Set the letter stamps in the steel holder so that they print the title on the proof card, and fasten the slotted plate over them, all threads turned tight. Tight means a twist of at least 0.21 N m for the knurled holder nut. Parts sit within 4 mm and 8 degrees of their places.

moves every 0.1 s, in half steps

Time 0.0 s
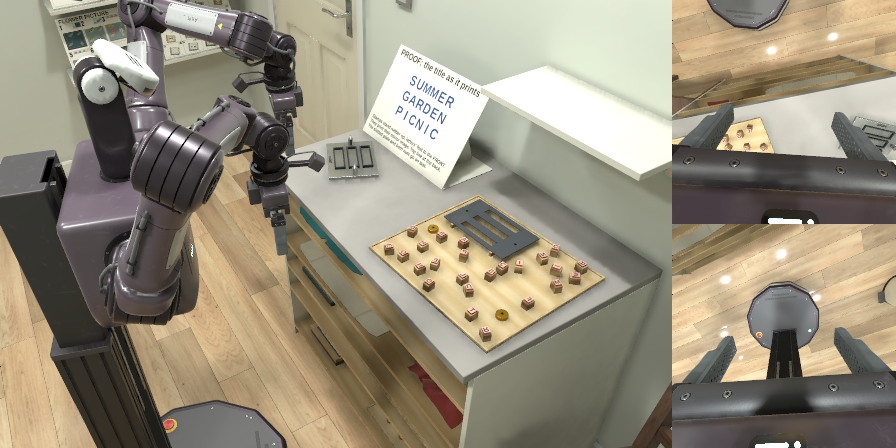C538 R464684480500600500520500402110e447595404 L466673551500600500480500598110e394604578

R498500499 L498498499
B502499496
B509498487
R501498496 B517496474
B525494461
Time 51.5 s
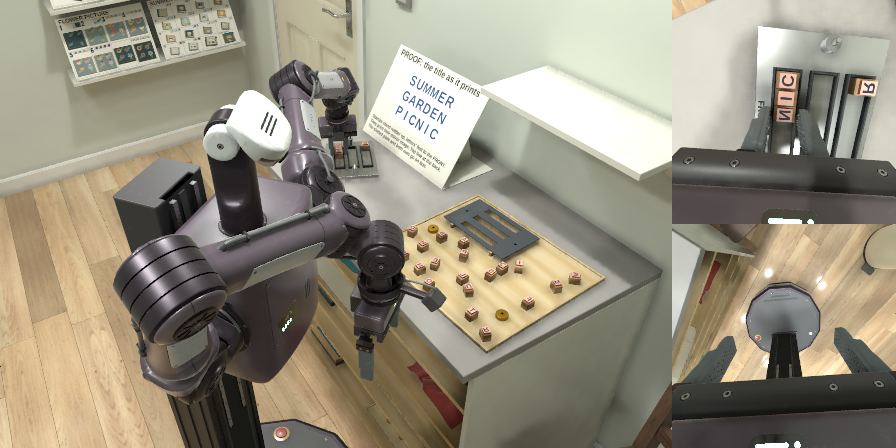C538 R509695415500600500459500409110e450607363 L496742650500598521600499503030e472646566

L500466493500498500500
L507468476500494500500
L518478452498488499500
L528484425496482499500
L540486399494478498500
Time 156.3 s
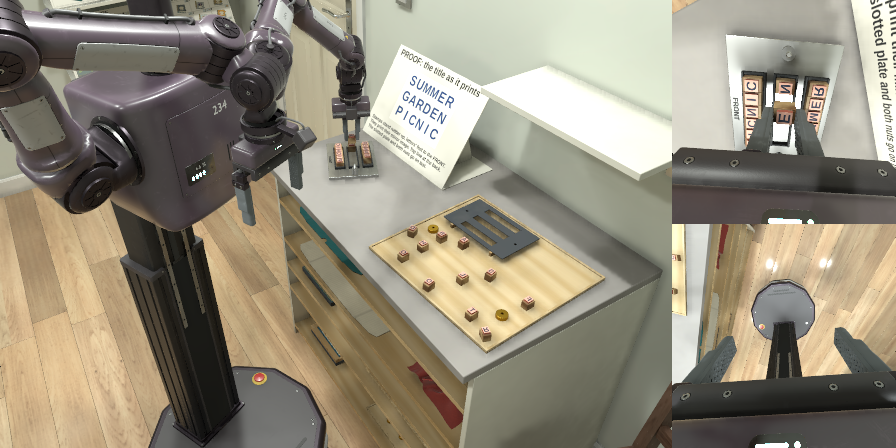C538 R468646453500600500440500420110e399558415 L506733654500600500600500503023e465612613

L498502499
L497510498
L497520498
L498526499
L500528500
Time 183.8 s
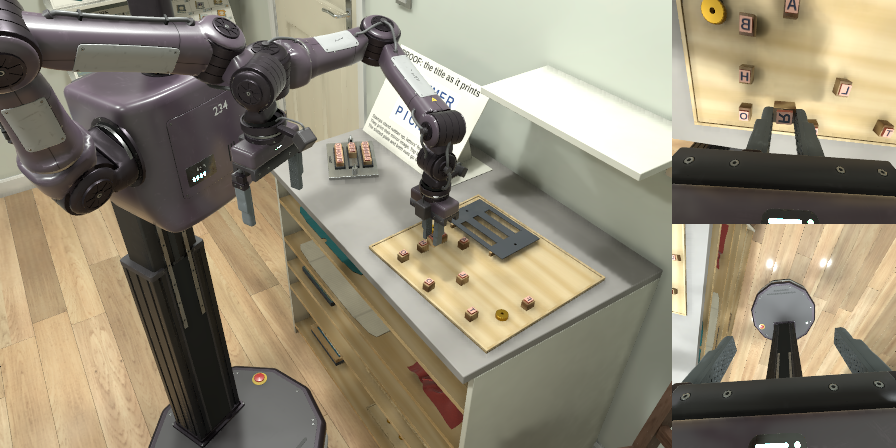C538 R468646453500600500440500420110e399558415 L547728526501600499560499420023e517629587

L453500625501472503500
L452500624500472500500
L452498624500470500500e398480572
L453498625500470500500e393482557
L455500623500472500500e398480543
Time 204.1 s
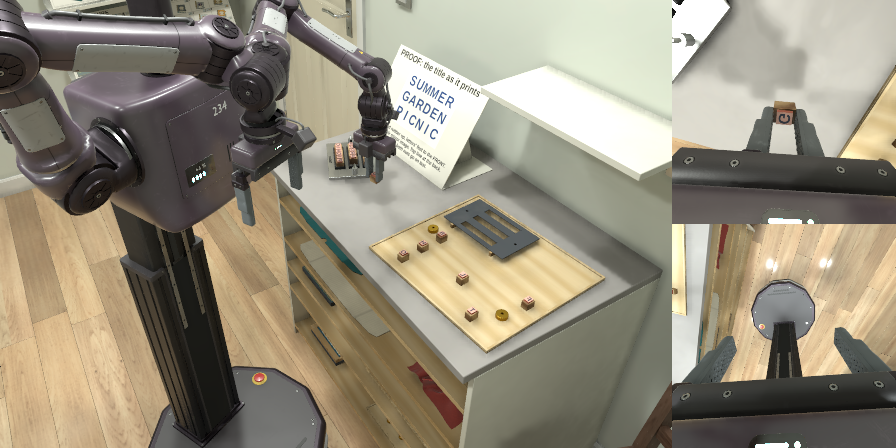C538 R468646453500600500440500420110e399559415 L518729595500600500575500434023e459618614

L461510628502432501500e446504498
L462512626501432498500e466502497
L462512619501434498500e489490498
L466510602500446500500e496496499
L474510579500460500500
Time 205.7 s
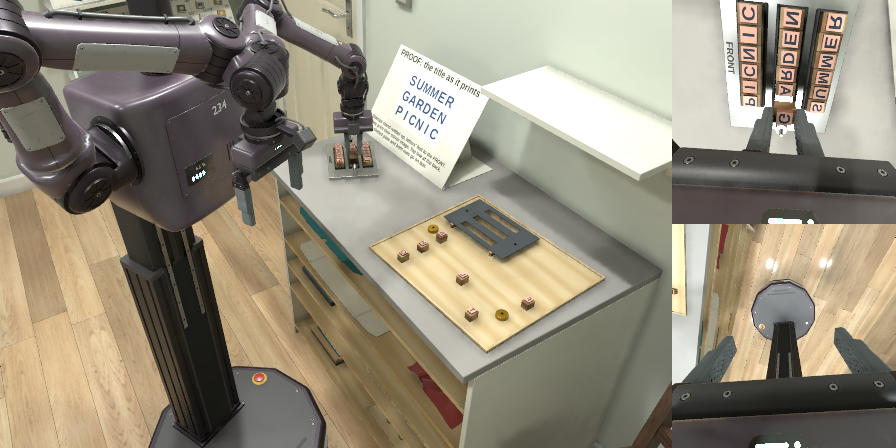C538 R468646453500600500440500420110e399558415 L507735636500600500600500503023e451621614

L498530499
L497526501
L498518499
L498512499
L498510499498500499500
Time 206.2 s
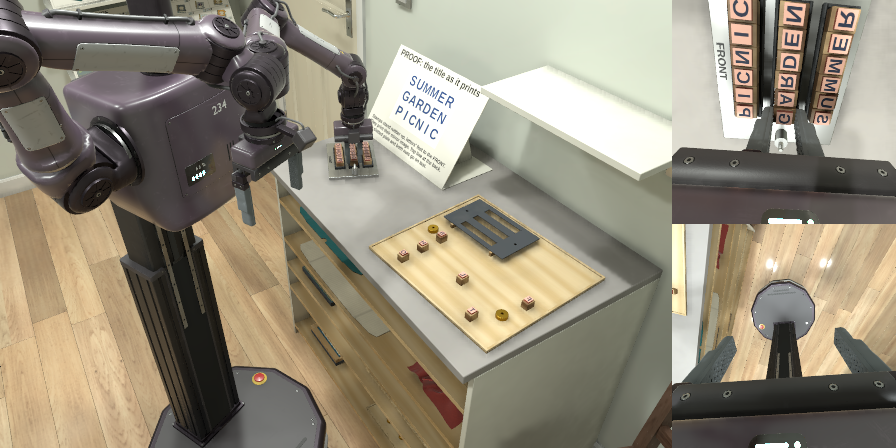C538 R468646453500600500440500420110e399558415 L507742636500600500600500503023e454624614

L498508499
hold
hold
L498502499500500500510
L498502499500500500507
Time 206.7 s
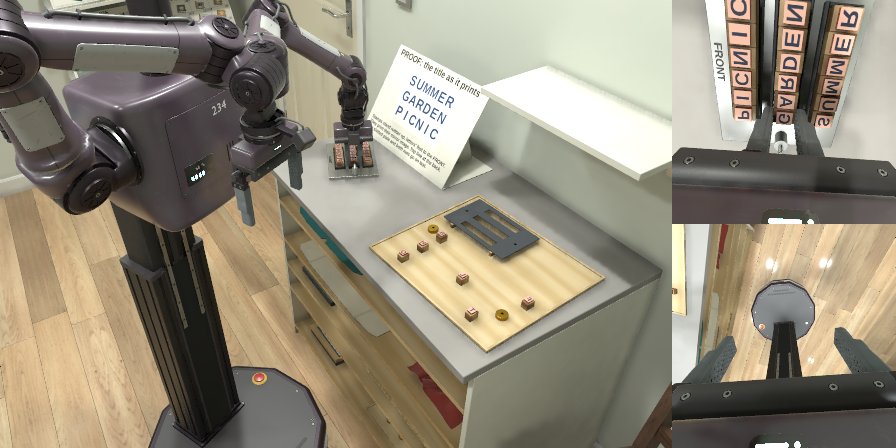C538 R468646453500600500440500420110e399558415 L507744636500600500600500504023e454625614

hold
hold
L497490501
L496478499
L497468498
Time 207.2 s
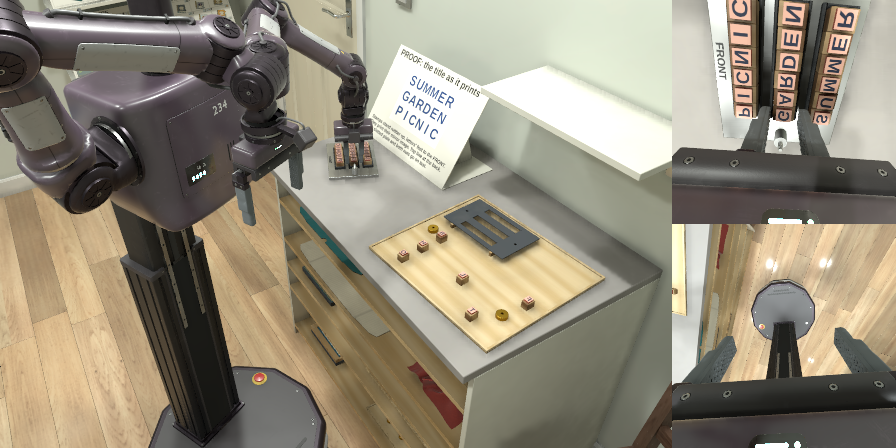C538 R468646453500600500440500420110e399558415 L507741636500600500600500503030e454624614

L500464493500498500500e487490498
L505472477500496500500
L518486454500494500500
L536496430500490500500
L554500407500486500500
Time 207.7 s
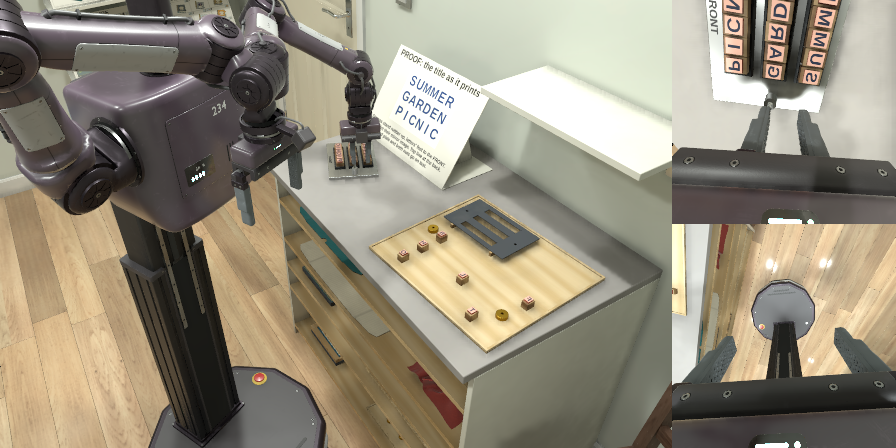C538 R468646453500600500440500420110e399559415 L511737626500600500600500509030e453623614

L565498394500484500540e544526503
L570498390500484500540e559532501
L573498390500484500540e572530497
L570498390500484500540e585524491
L575498396498484499526e594516485
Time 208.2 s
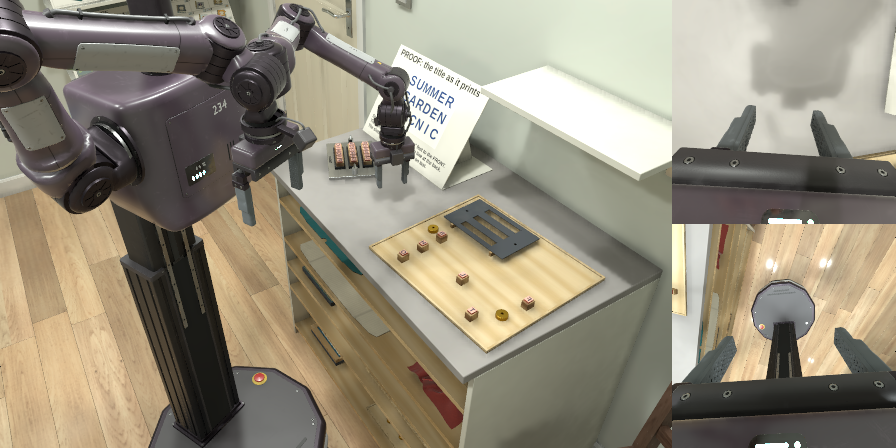C538 R468646453500600500440500420110e399558415 L533737593500600500597500526069e470630613

L581498403498484499500e609512473
L592496412500484500500e616504462
L602498421500482500500e626484447
L608500427500482500500e628474429
L606504426500484500500e618482415
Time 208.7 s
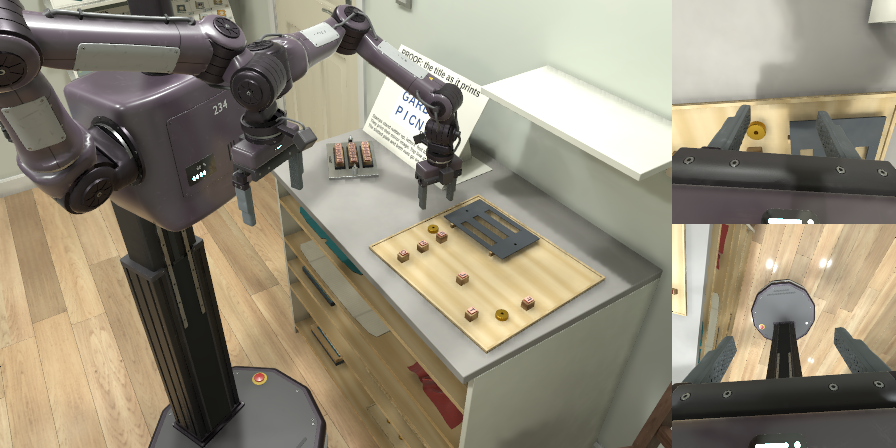C538 R468646453500600500440500420110e399558415 L562737570499600500591500541073e503628600

L606502426499484497500e605494406
L602502428499484497500
L590502440500488500500
L576502457500490500500
L554500473499492497500
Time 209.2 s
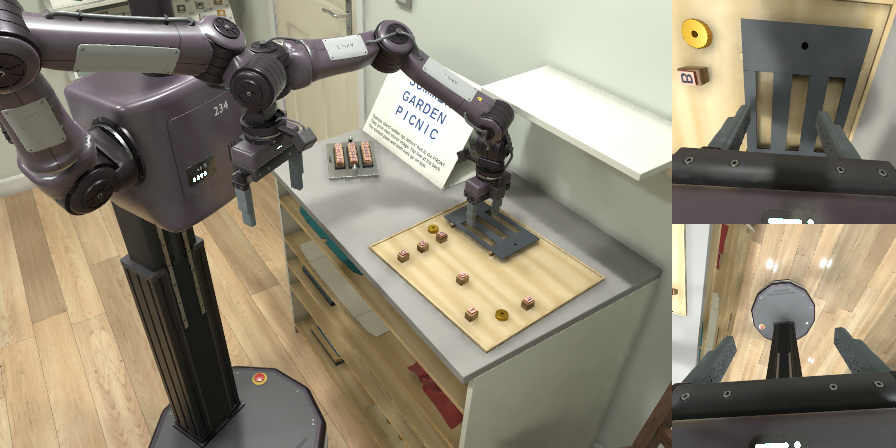C538 R468646453500600500440500420110e399558415 L587739553499600500585501553073e525629575

L525498488
L507498497
hold
hold
hold
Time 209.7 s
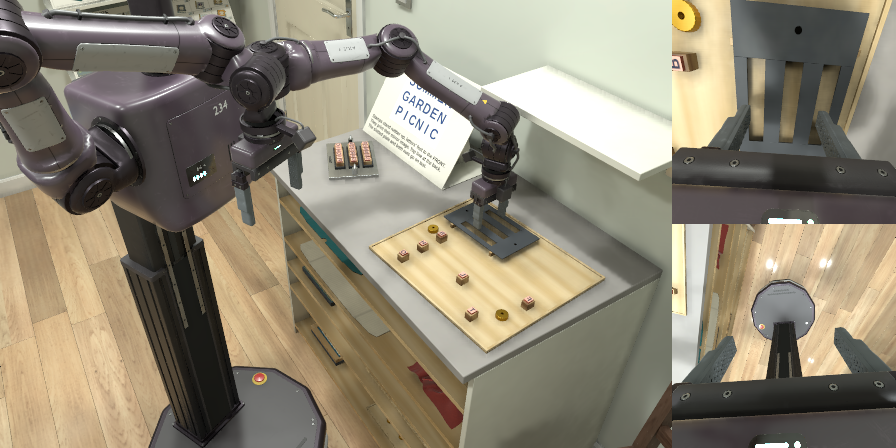C538 R468646453500600500440500420110e398558415 L590739553500600500585500553073e527630571

L500498500
L503502502
L502508504
L502512504
L501516503
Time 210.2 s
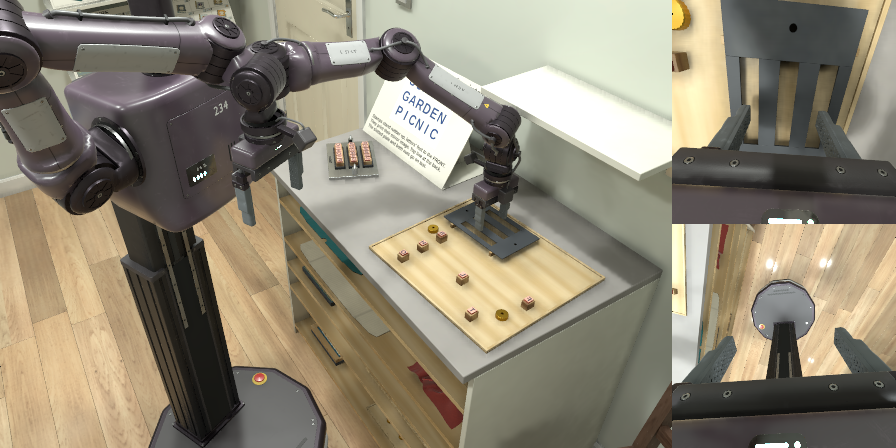C538 R468646453500600500440500420110e399558415 L591742553500600500585500553073e528632569

L499516502
L497514501
L497510501
L496506499
hold
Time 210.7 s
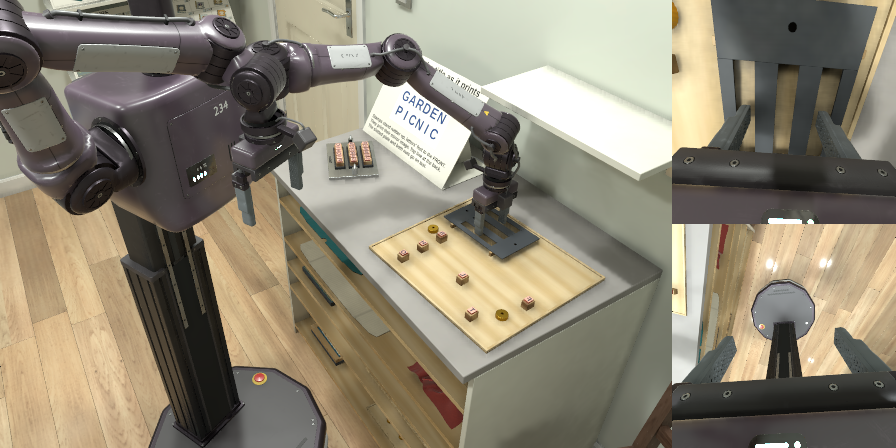C538 R468646453500600500440500420110e399558415 L591745553500600500585500553073e528634567

hold
L498496499500498500484
hold
hold
L497498501
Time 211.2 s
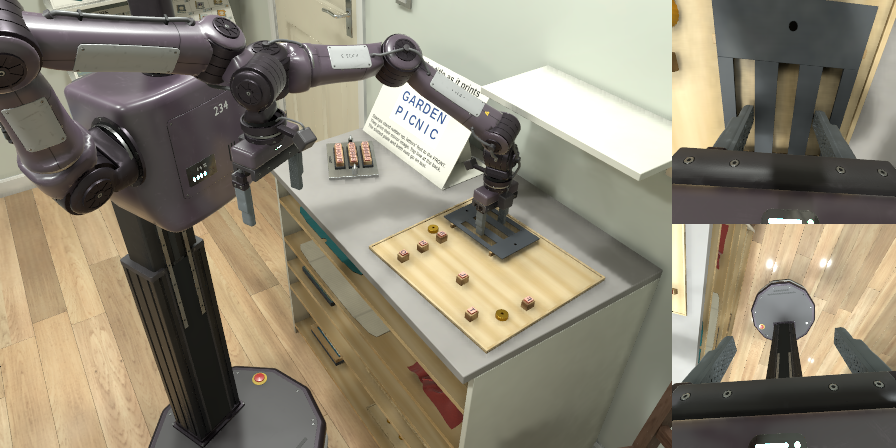C538 R468646453500600500440500420110e399558415 L591745553500600500584500554064e529634567

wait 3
L496498499500500500491
hold
hold
L496488499
L496476499
L492468502501502498500
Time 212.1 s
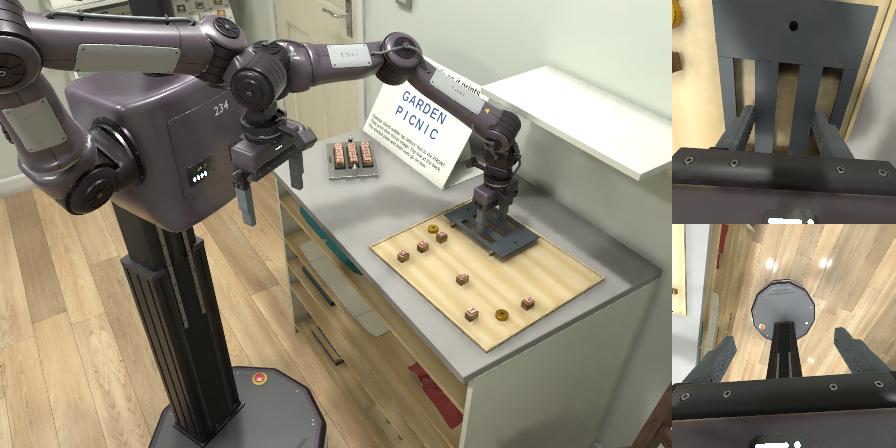C538 R468646453500600500440500420110e399558415 L591743553500600500584500554064e528633568

L481470507
L458480516500504500500
L432490527499508502500
L406494544499512502500
L390492557500512500500
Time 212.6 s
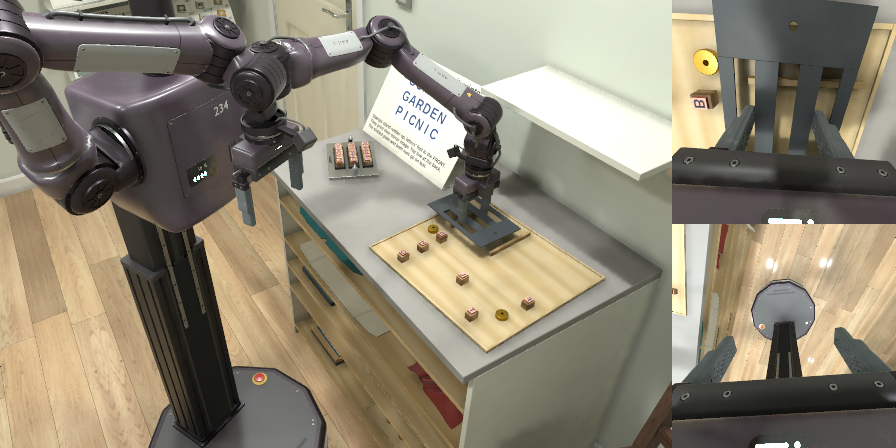C538 R468646453500600500440500420110e399558415 L577739560500600500588500548064e519628584

L383490562500514500500
L381488561500516500500
L382488563499514502500e389502573
L385488565499514502500e387506562
L393492571499516502500e390502547
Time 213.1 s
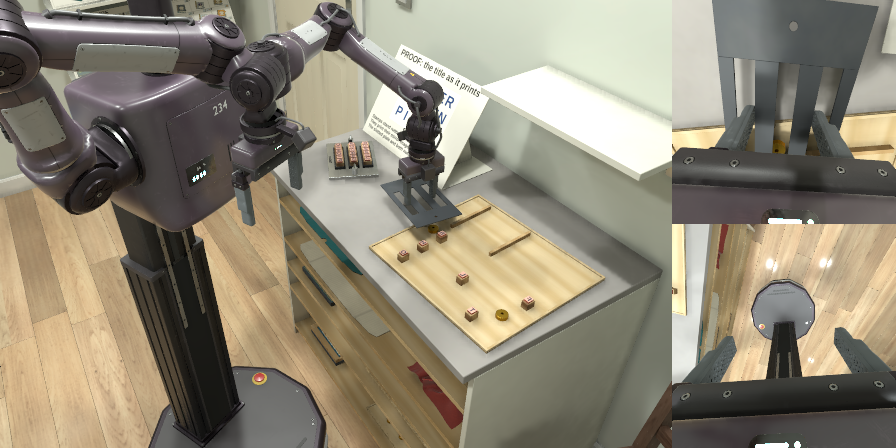C538 R468646453500600500440500420110e399558415 L548737576501600500593499537064e489628608

L402496584500516500500
L414498594500514500500
L426498602500514500500e419480514
L436498611502514501500e433482506
L442498617502514501500
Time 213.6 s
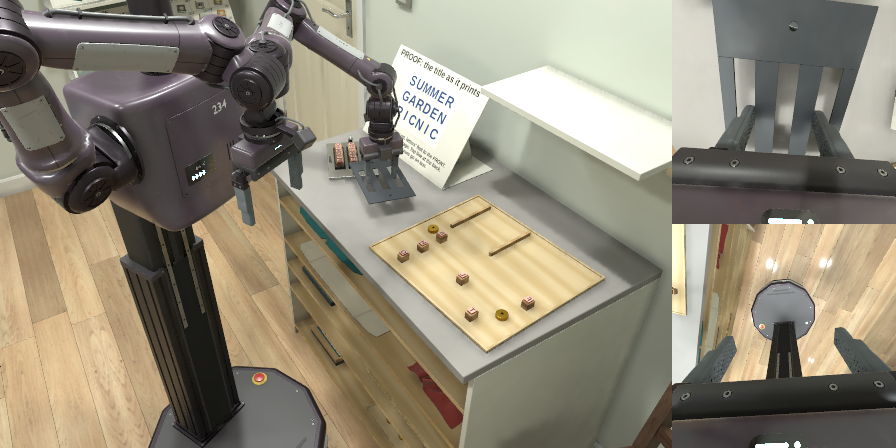C538 R468646453500600500440500420110e399558415 L524737602500600500597500522064e463623614

L444498621500514500500
L446498622501514498500
L449496617501514498500e484486499
L453496611500514500500e493498500
L465498589502510501500e504502501
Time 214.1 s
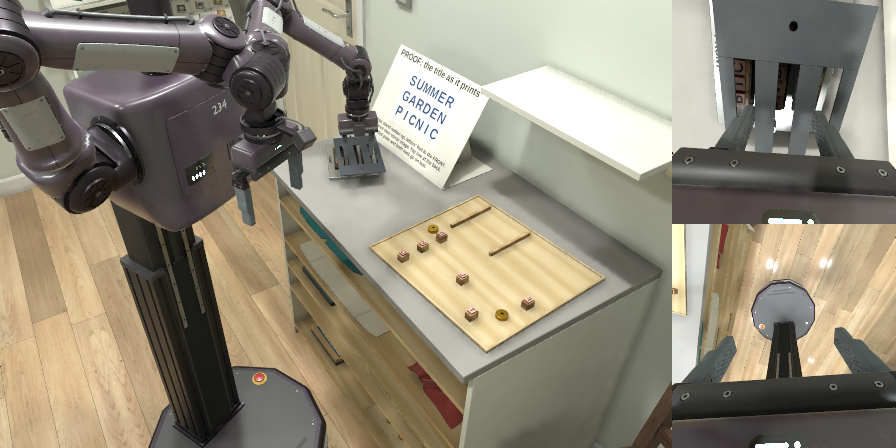C538 R468646453500600500440500420110e399558415 L510737636500600500600500509064e457618614

L477498564503506499500e512502500
L489496536
L495496511500502500500
L497496501
hold
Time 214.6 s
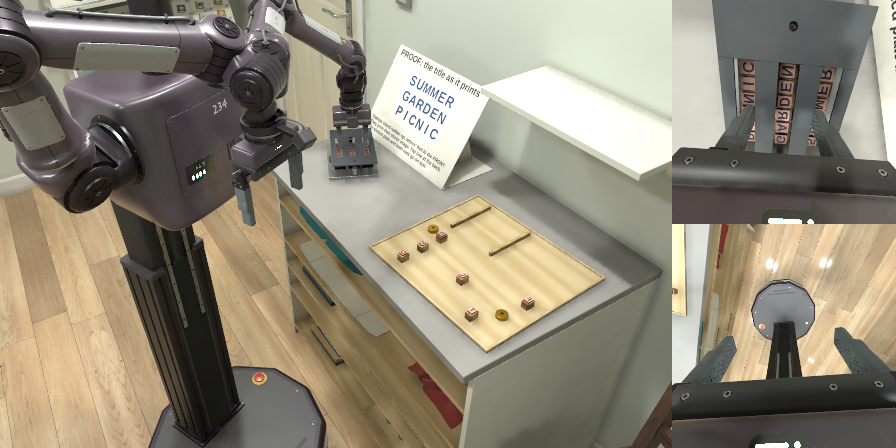C538 R468646453500600500440500420110e399558415 L506737648500600500600500504064e458618614

hold
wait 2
L498498499
L498500499
L497502501
L497502501
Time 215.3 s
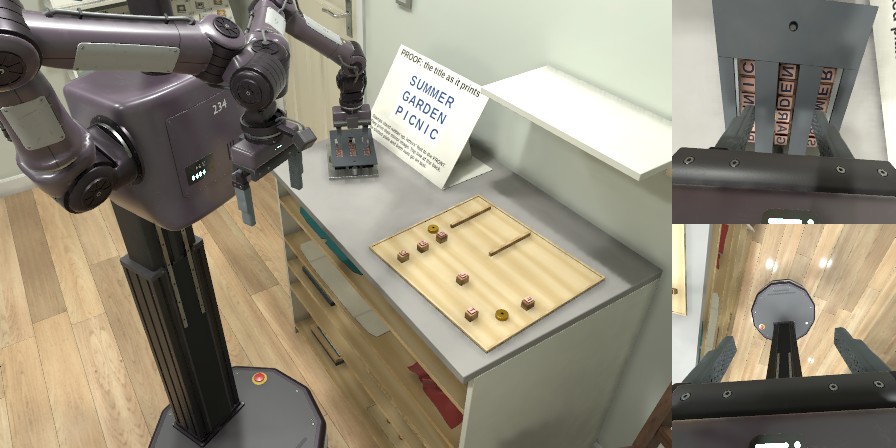C538 R468646453500600500440500420110e399558415 L506737648500600500600500504064e459619614

L498502499
L498504499
L497504501
L497504501
L498504499
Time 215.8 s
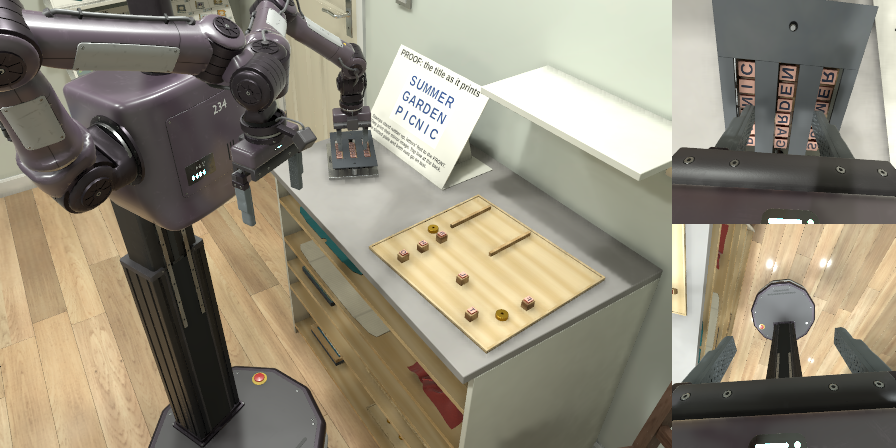C538 R468646453500600500440500420110e399558415 L506739648500600500600500504064e460620614

L497506501500500500500
L498504499
hold
hold
L496498499
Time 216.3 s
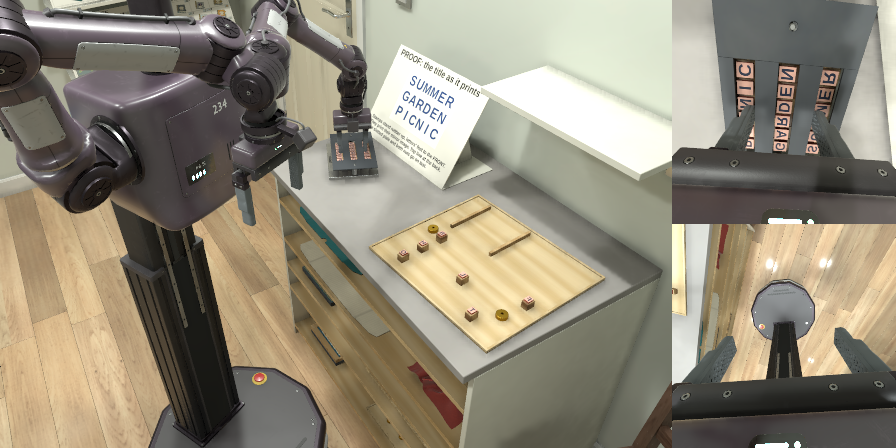C538 R468646453500600500440500420110e399558415 L506740648500600500600500504064e460621614

hold
hold
L498498499500500500510
L498498499500500500506
hold
hold
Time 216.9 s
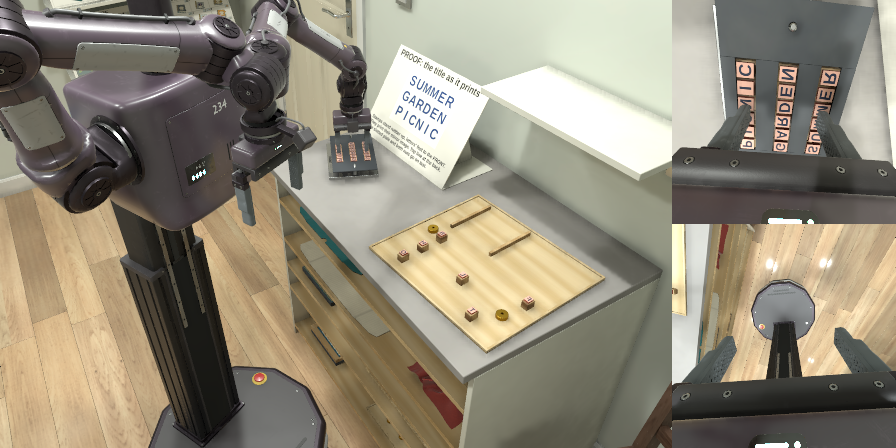C538 R468646453500600500440500420110e399558415 L506740648500600500600500504074e460621614

L497496501
L498488499
L498478499
L500474493
L504474483500498500500
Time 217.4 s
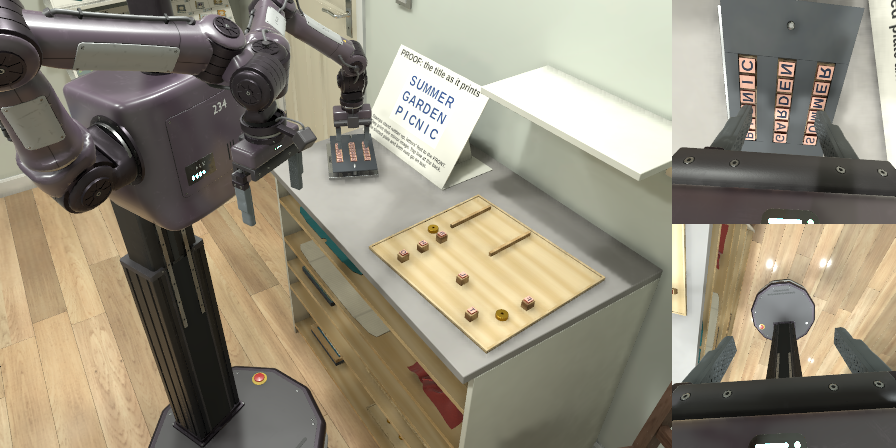C538 R468646453500600500440500420110e399558415 L507737648500600500600500504070e459618614

L514478461500494500500
L526482436500490500500
L539486408500486500500
L547486389500482500467e502512501
L550486380500480500500e513520502
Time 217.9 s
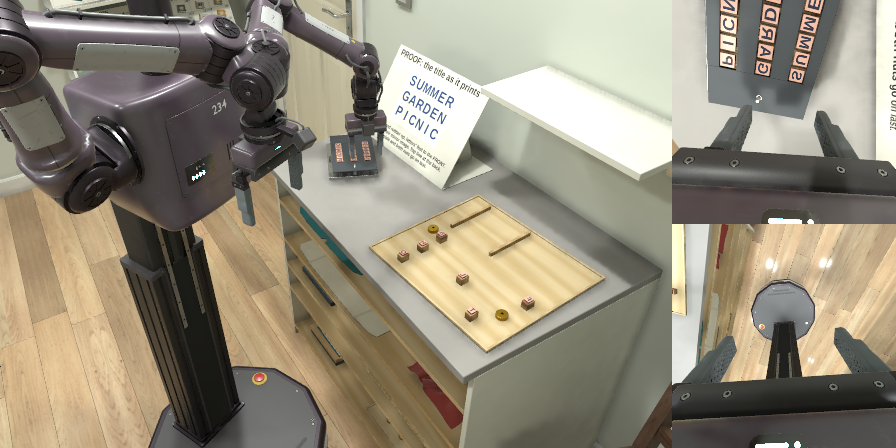C538 R468646453500600500440500420110e399558415 L515732627500600500599500515070e457617614

L552486378500480500500e525520502
L553488377498480499500e543524500
L552492378498480499500e553524499
L552496378500480500500e571522494
L553498377500480500500e584522488
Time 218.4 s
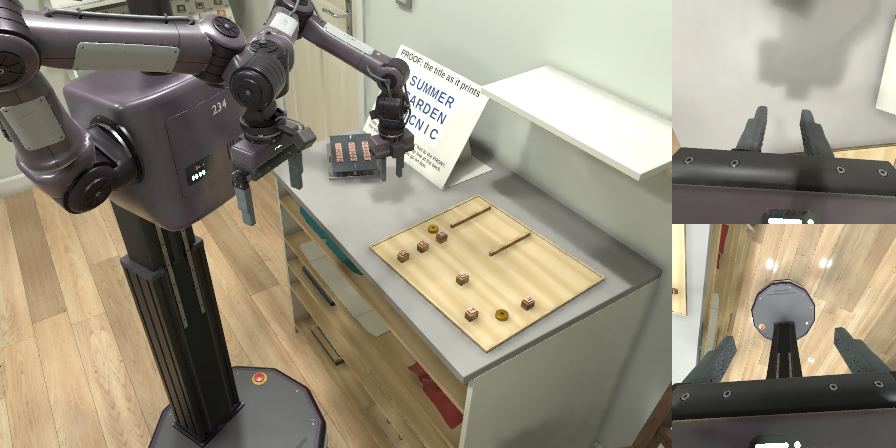C538 R468646453500600500440500420110e399558415 L530730593500600500594500534037e470623614

L553498377500480500500e593524480
L552496378500480500500e598518471
L552498378498480499500
L552498378498480499500
L552498378500480500500
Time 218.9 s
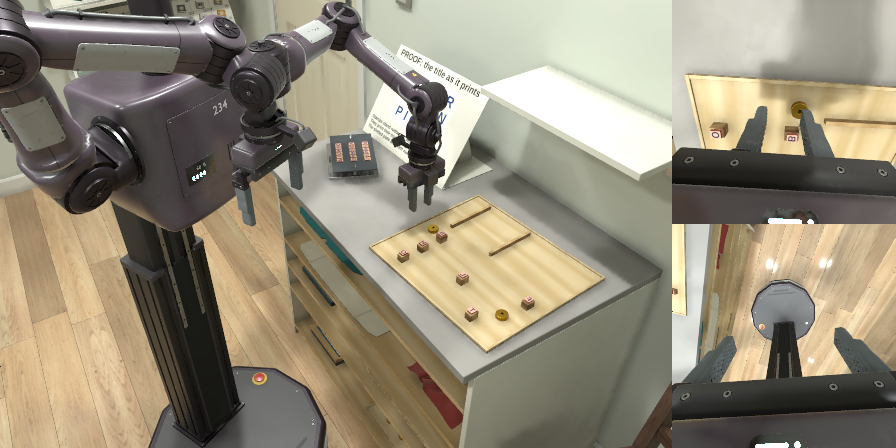C538 R468646453500600500440500420110e399558415 L547730555500600500585500553037e497627604

L552496378500480500500
L552496378498482499500
L552498378498482499500
L550502380500480500500e579500394
L550506380500480500500e569502385
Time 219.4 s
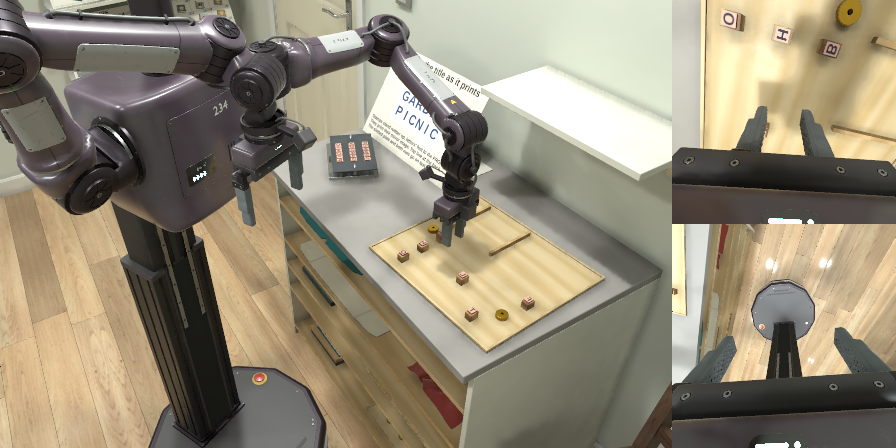C538 R468646453500600500440500420110e399558415 L562730521500600500573500568037e523627578

L553510377498480499500e556508379
L552518378498480499500
L550520380501482498500
L547520385501482498500
L539518401498484499500
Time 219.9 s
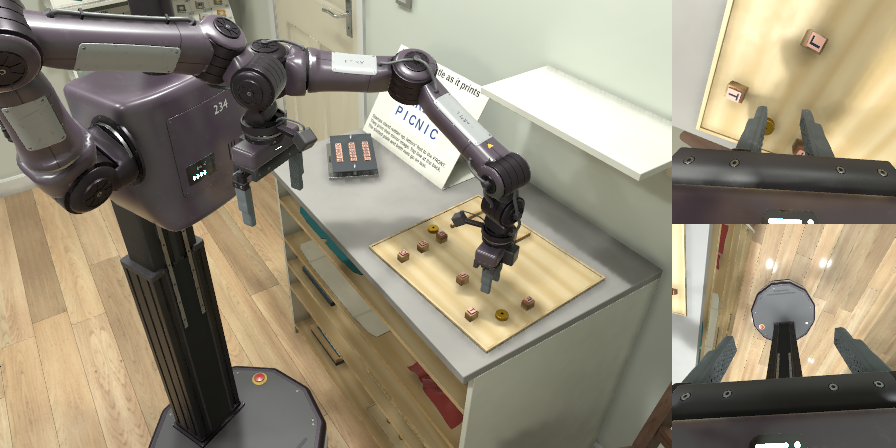C538 R468646453500600500440500420110e399558415 L577736487500600500559500581037e534633542

L530518426498488499500
L519510457499494497500
L506504480499498497500
L502500494
hold
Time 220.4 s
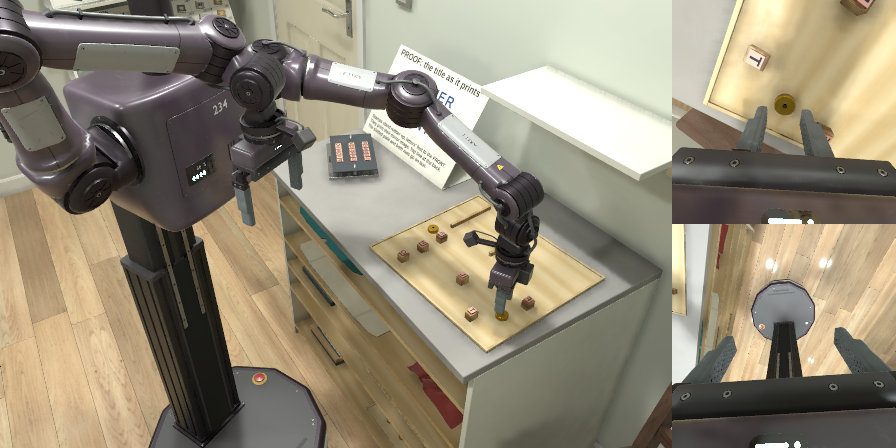C538 R468646453500600500440500420110e399558415 L581738479500600500555500583037e532637526

hold
hold
L497504501
L499512502
L499518502502498501500
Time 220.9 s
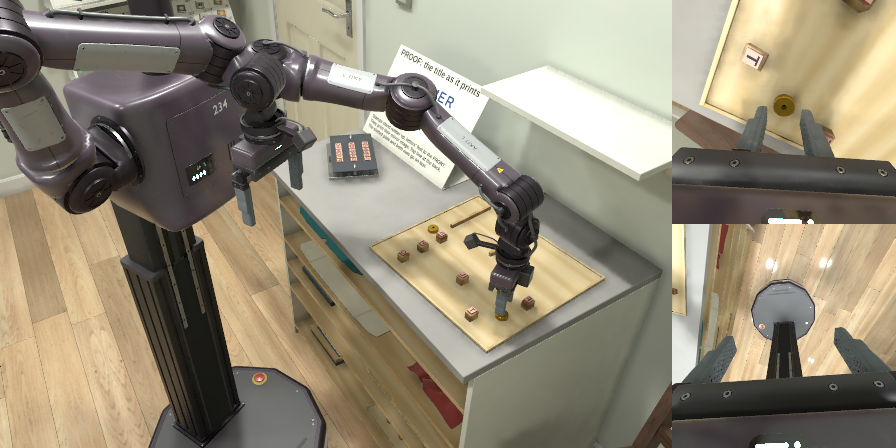C538 R468646453500600500440500420110e399558415 L581741479500600500555500583037e532638525

L496522502
L496524499
L494524501
L496516502
L497508501
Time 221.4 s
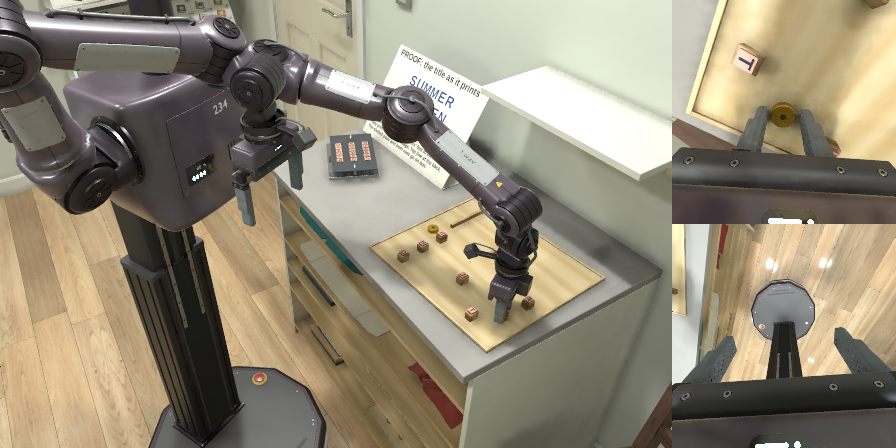C538 R468646453500600500440500420110e399558415 L582747479500600500555500584037e530643521

hold
hold
L496496502501500498479
hold
hold
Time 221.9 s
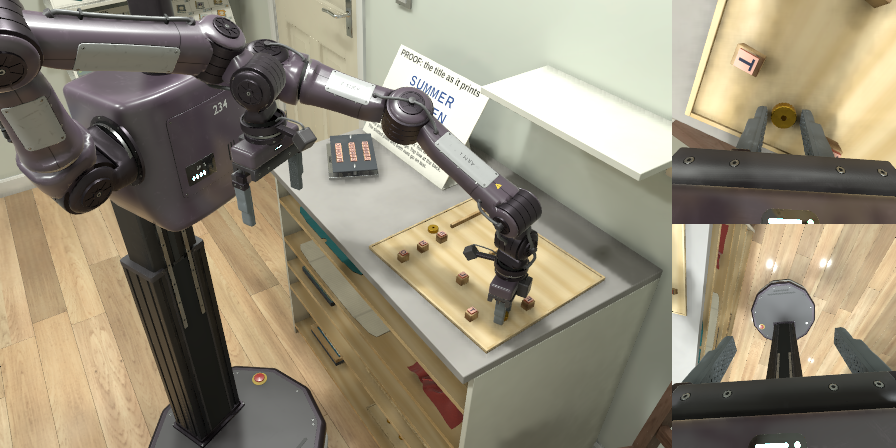C538 R468646453500600500440500420110e399558415 L581747479500600501555499584037e529643520

hold
hold
hold
hold
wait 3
L493496503
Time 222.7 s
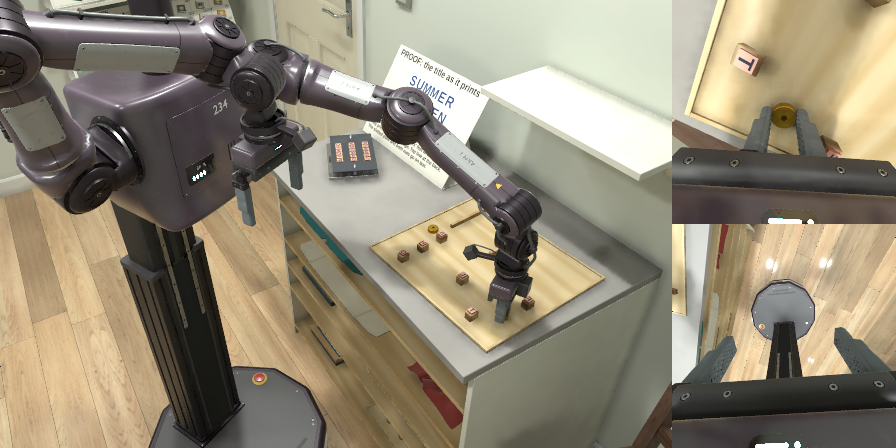C538 R468646453500600500440500420110e399558415 L581747479500600501555499584027e529643520

hold
hold
hold
L494484501
L494470501
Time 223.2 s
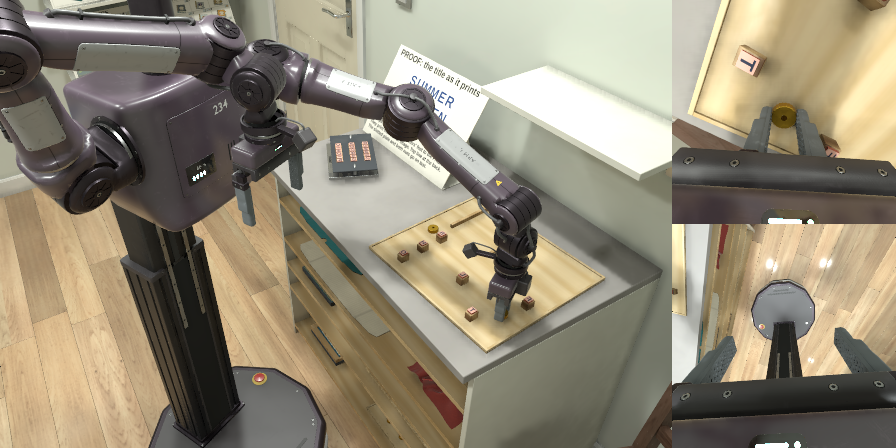C538 R468646453500600500440500420110e399558415 L581745479501600501555499583027e530642522

L494458506
L491454511500498500500e511468527
L480458530499490502500
L469464554499482502500
L455464583500474500500
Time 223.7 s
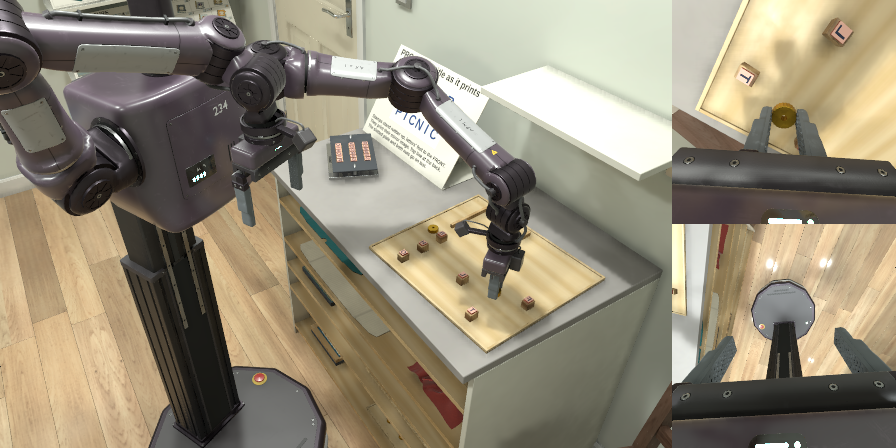C538 R468646453500600500440500420110e399558415 L576735488500600500546500589027e534634537

L443464604500466500500
L438464615499462502500e478480632
L436466618499462502500e466478624
L435470617500462500500e448486622
L435478617502460501500e438492612
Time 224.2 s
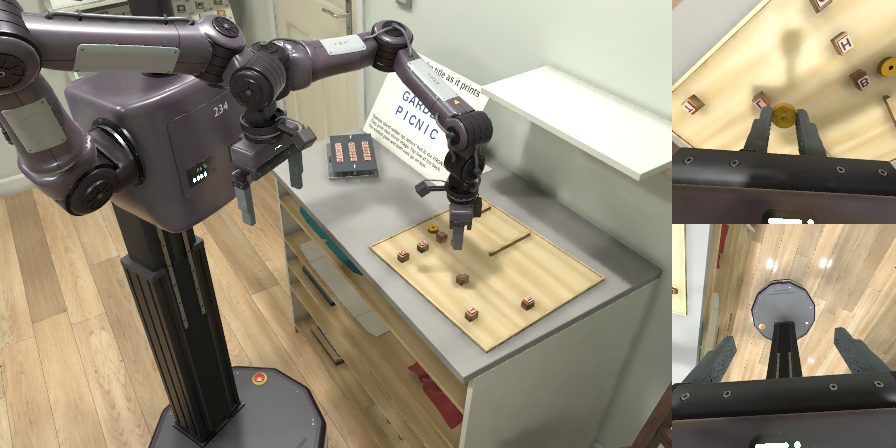C538 R468646453500600500440500420110e398559415 L560726520501600500512500599027e525629575

L438488620502460501500e431488601
L438496620500462500500
L436498618499462502500
L436500618499460502500
L437498617500460500500e398488567
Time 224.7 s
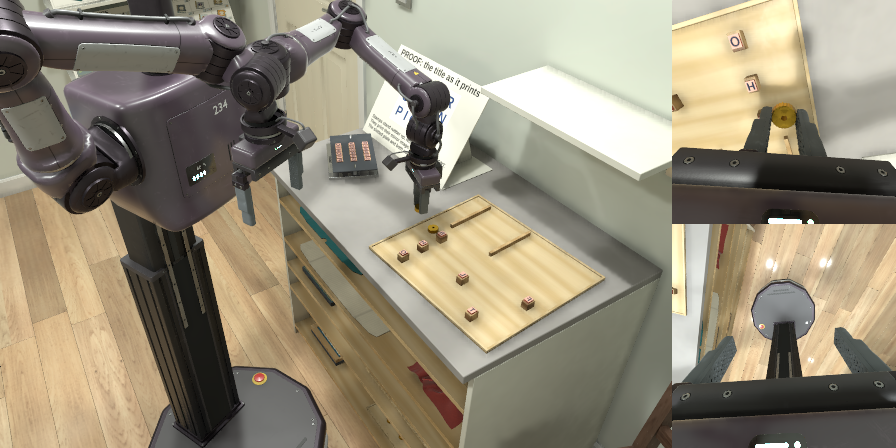C538 R468646453500600500440500420110e399558415 L545725551500600500477500597027e501625602

L437498617500462500500e393490557
L436498616500462500500e389490544
L437500617500462500500e393486532
L436502618502462501500e400484520
L437504617502460501500e406484512
